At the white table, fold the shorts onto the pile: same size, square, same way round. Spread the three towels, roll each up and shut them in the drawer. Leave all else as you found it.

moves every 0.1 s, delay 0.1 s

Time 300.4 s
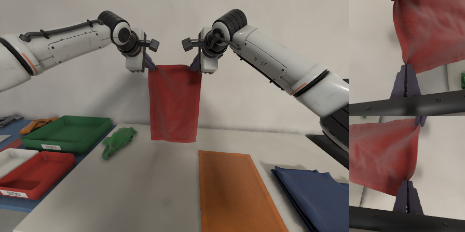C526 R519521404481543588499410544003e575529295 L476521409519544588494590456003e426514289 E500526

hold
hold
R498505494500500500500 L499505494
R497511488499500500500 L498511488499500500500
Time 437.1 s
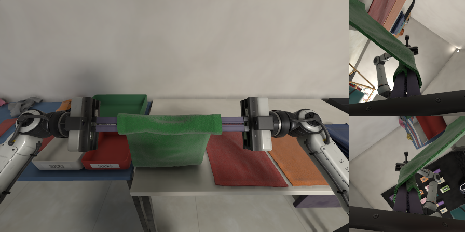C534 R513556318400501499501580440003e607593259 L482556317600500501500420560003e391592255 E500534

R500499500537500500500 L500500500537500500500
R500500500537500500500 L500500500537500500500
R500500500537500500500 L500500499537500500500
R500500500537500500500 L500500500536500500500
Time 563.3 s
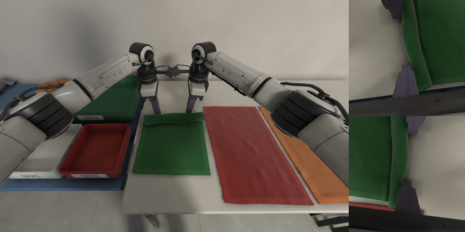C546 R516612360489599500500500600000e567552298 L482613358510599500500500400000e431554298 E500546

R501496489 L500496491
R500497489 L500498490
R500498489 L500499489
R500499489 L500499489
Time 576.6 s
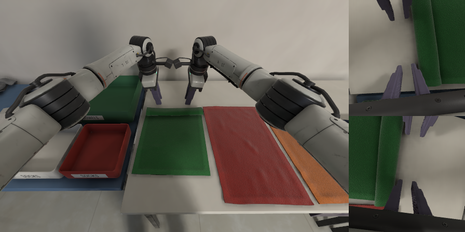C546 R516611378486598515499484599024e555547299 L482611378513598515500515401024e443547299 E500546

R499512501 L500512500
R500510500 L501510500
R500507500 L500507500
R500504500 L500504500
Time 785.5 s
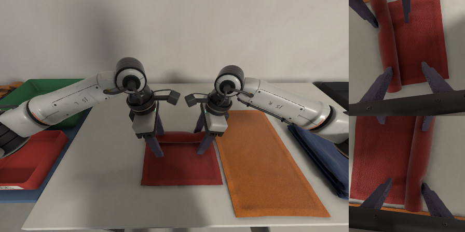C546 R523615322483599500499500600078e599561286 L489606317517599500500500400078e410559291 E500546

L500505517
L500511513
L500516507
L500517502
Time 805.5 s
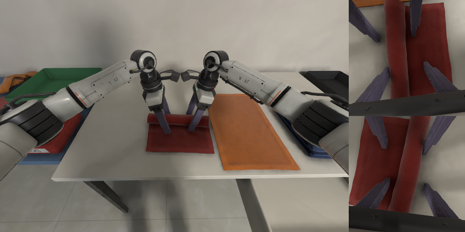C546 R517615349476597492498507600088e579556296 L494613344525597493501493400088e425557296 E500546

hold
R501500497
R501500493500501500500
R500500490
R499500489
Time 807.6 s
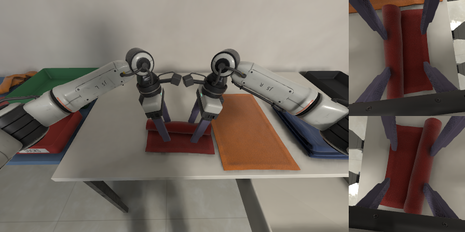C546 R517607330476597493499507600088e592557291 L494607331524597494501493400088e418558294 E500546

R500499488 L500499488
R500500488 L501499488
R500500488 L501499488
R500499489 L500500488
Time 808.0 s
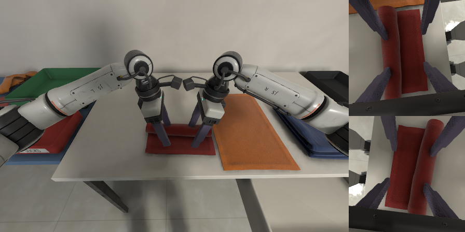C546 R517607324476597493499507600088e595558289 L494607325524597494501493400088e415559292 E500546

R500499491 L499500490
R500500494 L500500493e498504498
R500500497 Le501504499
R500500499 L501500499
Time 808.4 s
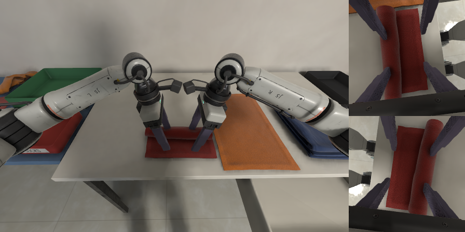C546 R517607321476597493499507600088e596559288 L494607322524597494501493400088e414560292 E500546

hold
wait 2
L500496502
L500492505
L499493512500500499500
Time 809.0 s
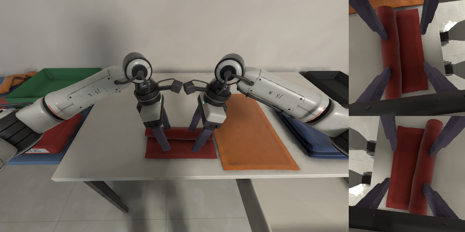C546 R517607321476597493499507600088e596559288 L494606322524597493501493400088e414560292 E500546

L499498518
L500506517
L500514512
L500520505
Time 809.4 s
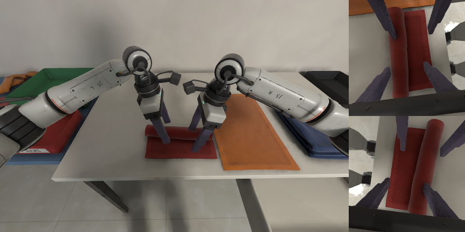C546 R517607321476597493499507600088e596559288 L494605328525597493501493400088e416558293 E500546

R500499500 L500520501
R500496501 L500517500
R500493504 L500513499
R500494511 L499506498
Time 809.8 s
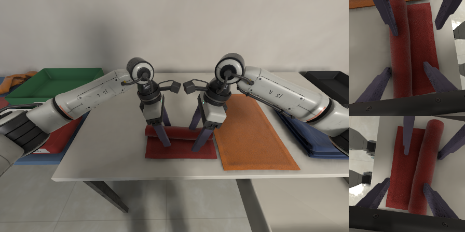C546 R517606321476597493499507600088e596558289 L494614329525597493501493400088e417563292 E500546

R500496517 L500501497
R500499520 L500498496
R499501520 L500497496
R499508515501499501500 L500496496
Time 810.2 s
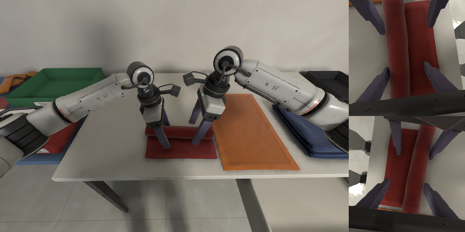C546 R517604328476597493499507600088e593557291 L494615328525597493501493400088e416563291 E500546

R500516510 L500496497
R501520504 L501497498
R500519501
R500516499
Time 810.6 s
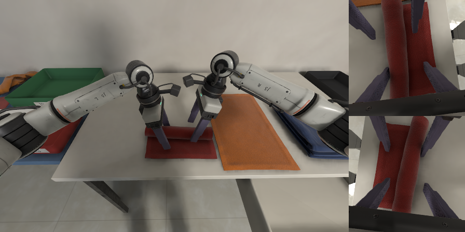C546 R517611332475597493498507600088e592559290 L494613327525597493501493400088e415562291 E500546

R500512499
R500507499
hold
hold
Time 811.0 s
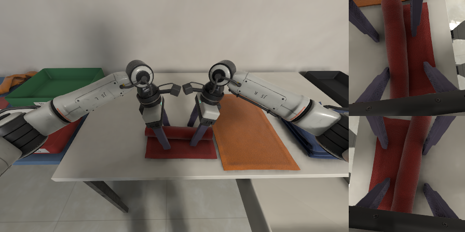C546 R517615332475597493498507600088e592561290 L494613327525597493501493400088e415562291 E500546

hold
hold
R500499497500501500496 L500500500500500500492
R501499493499501500492
R502498491 L499498498
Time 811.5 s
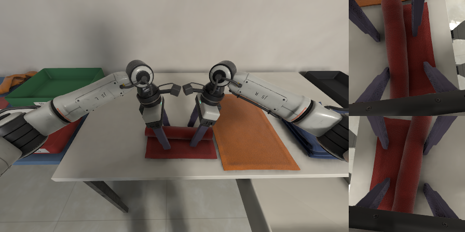C546 R517615331475597493499507600088e592561290 L494613327525597493501493400088e416562291 E500546

R501496491500500501500 L499495496
R500493491 L498493494500499499500
R500491491 L498492493
R500490492 L499492492500500499500
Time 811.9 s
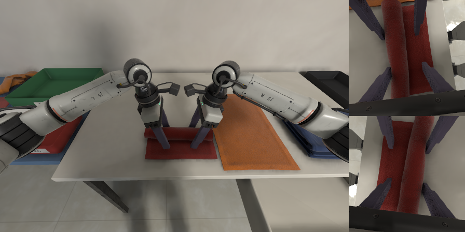C546 R518613327474596493499507600080e595561288 L493611325525597494502493400080e414562291 E500546

R500491492 L500492491
R501492492 L500494491
R500492491 L500494490
R500493490 L500495489
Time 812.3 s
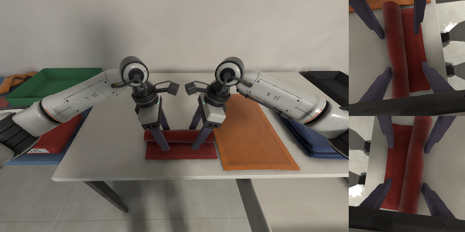C546 R518609323474596493499507600080e596560288 L493608321526596494502493400080e412562290 E500546

R500494490 L500496489
R500495489 L501497489
R500495489 L501497489
R500497488 L500498489
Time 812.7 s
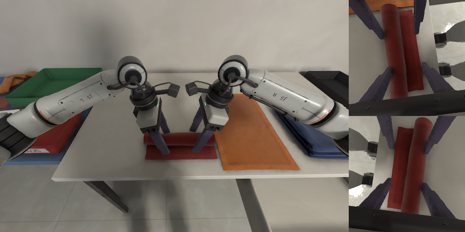C546 R518606318474596493499507600080e599559287 L494606316526596494502493400080e410561290 E500546

R500498488 L500499488
R500499488 L500499488
R500499488 L500499489
R500499488 L500500489
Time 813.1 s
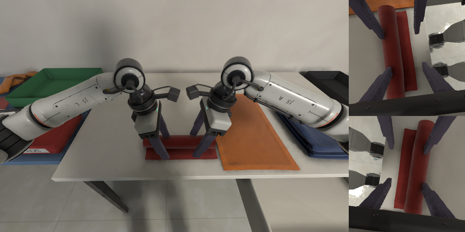C546 R518606314474596493499507600080e600559286 L494606311526596494502493400080e409562289 E500546

R500499488 L500500488
R500499488 L501499488
R500499488 L500499489
R500500490 L500500491
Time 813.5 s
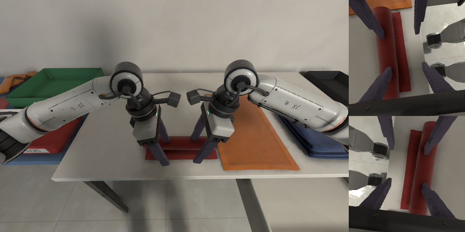C546 R518605308474596493499507600080e602560285 L494605306526596494502493400080e408562288 E500546

R500500493 L500500493
R500500496
hold
R500500500
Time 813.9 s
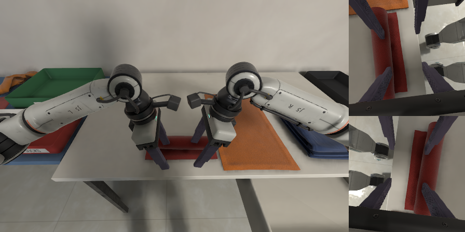C546 R518605306474596493499507600080e603560284 L494605304526596494502493400080e407563288 E500546

hold
hold
L500496501
L499493503
L496494508
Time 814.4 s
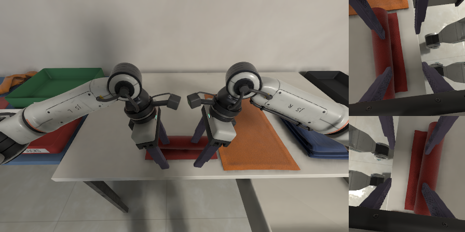C546 R518605306474596493499507600080e603560284 L494604304526596494502493400080e408562288 E500546

L493498512
L488500516
L485500518
L485500519
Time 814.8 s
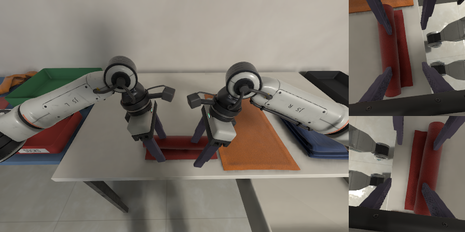C546 R518605306474596493499507600080e603560284 L490603310526596494502493400080e406561288 E500546

L487501519
L491502518
L495504516
L498510511
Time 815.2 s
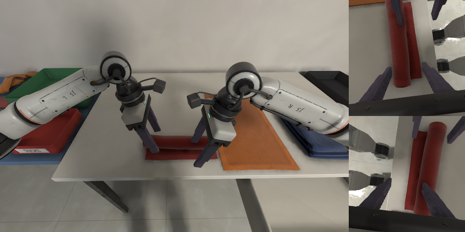C546 R518605306474596493499507600080e603560284 L485604318526596493501493400080e404560287 E500546

L500517506
L500520502
L500520500
R500496501 L500516499
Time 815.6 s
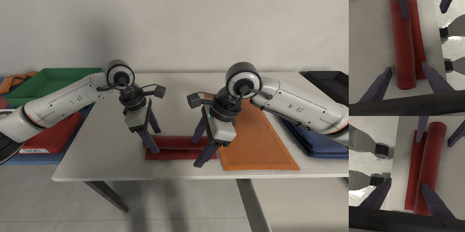C546 R518605306474596493499507600080e603560284 L485612320526596493501493400080e405563286 E500546

R499493503 L500512499
R496495508500500499500 L500506498
R493498512500500498500 L500501497
R489500516500500497500 L500498496
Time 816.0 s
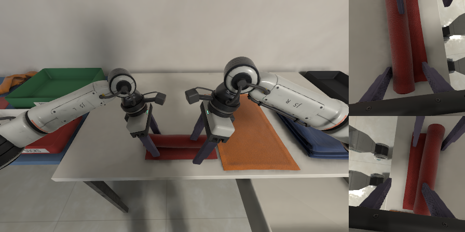C546 R517603308475597493499507600080e601559286 L485615320526596494501493400080e404565285 E500546

R486501518500500497500 L500498496
R486501519500500498500
R488501519500499498500
R492503517
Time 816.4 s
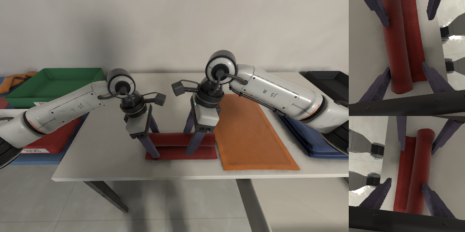C546 R511603316479597492499508600080e592557291 L485615318526596494502493400080e404565285 E500546

R496506515501500499500
R498512510
R499516506
R500519502
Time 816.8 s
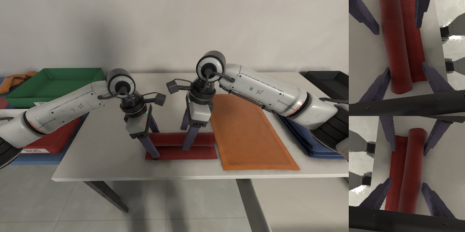C546 R509608322481598492499508600080e587558293 L485615318526596494502493400080e404565285 E500546

R500519500
R500516498
R500511499
R500506499
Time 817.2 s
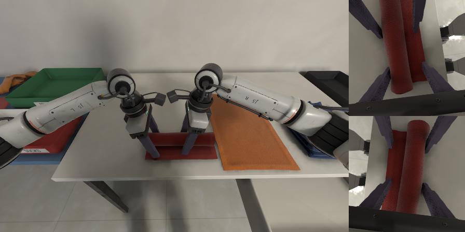C546 R509615321481598493499507600080e588561291 L485615318526596494502493400080e404565285 E500546

hold
hold
hold
R499498498 L500498499500500499500
R497496497500500499500 L500496498500500498500
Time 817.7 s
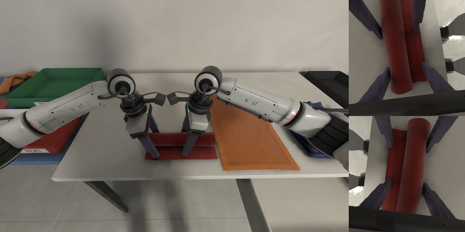C546 R509616321480598493499507600080e588561291 L485615318526596494502493400080e404565285 E500546

R496494495 L500495496500500498500
R497493494 L500494495500500498500
R498492493 L500493494500500498500
R500491492500500500497 L500493493
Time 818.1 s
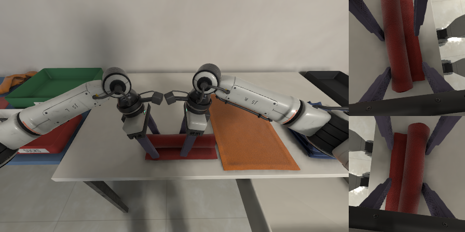C546 R508612318481598493499507600080e587560292 L485612316529595494501493400080e401564284 E500546

R500492492 L500493492
R500492492500500500493 L500492492500500500494
R500493492 L500492492
R500493491500500500491 L500493491500500500484
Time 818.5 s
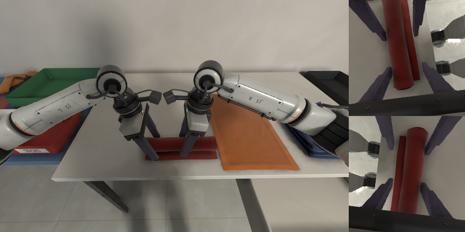C546 R508609315481598493499507600073e588560292 L485609313530595494501493400080e400564283 E500546

R500494491 L500494490
R500495490499500500497 L500495490500500500478
R501497489 L500497491
R500498489 L500498492500500500494
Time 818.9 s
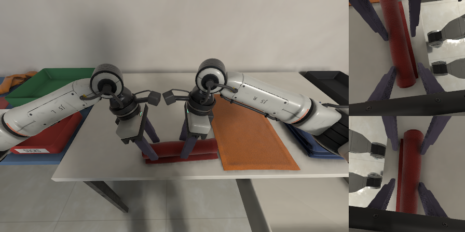C546 R508607311481598493499507600061e589559292 L485606309530595494501494400058e399563283 E500546

R500499489 L500499493
R500499489 L500500493499501500494
R500500489 L500500493
R500500489 L500500493500500500495
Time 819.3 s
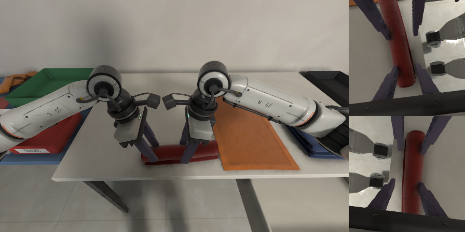C546 R508606306481598493499507600061e590559291 L485606306530595494501493400046e398563282 E500546

R500499489 L500500493
R500499489e501506498 L500500493500500500496
R499500488e493522495 L500499494
R500500489e486536491 L500499494500500500497
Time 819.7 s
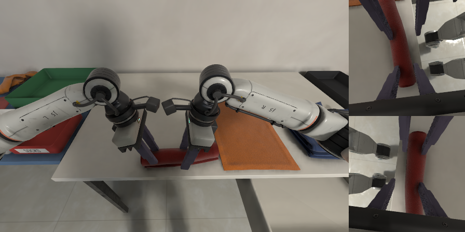C546 R508606302481598493499507600061e591560290 L485606303530595494501494400037e398563282 E500546

R501500491e487531491 L500500494
R501500494e493519494 L500501496
R500500497e496508498
L500500500
